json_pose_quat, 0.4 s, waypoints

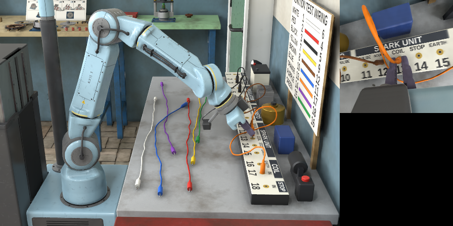R 581 -103 56, 66 -1 -75, -1 -100 1, 10. Base. Camera 412 -1302 597, -5 92 -38, 100 4 -1
{"arm": {"position": [0.581, -0.103, 0.056], "rotation": [0.006, 0.935, -0.004, 0.354], "gripper": 0.010}, "base": [0.000, 0.000, 0.000]}

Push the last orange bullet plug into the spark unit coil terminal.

{"arm": {"position": [0.582, -0.103, 0.052], "rotation": [0.004, 0.938, -0.007, 0.347], "gripper": 0.000}, "base": [0.000, -0.001, 0.000]}
